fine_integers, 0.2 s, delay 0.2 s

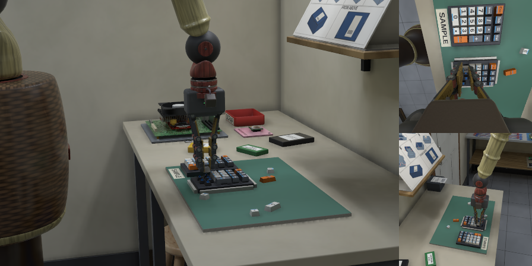R 526 -50 64, 0 0 -100, 100 -5 0, 15. Base. Camera 131 -1502 483, 25 94 -23, 96 -26 -3
52551,-5045,6382,-22710,-21652,10,1515,0,0,0

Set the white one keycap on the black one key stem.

52638,-5113,5513,-22712,-21656,10,1300,1,3,0
